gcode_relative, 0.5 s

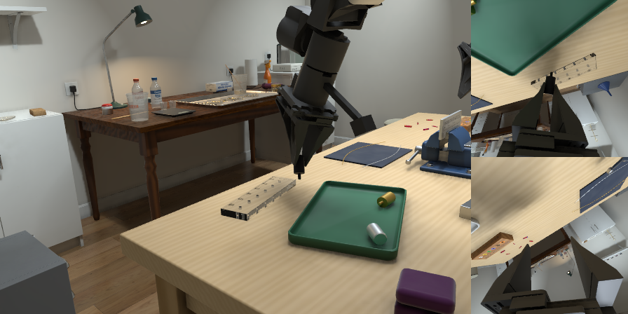R 296 -300 967, 70 6 -71, 23 93 30, 75. L 405 247 928, 39 1 -92, 47 86 21, 17. Camera 42 768 1115, 68 -68 -27, -72 -69 -5

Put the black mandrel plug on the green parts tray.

T2 G91 G1 X-56.3 Y20.6 Z-1.2 A16.7 B23.9 C-14.5 S15.8
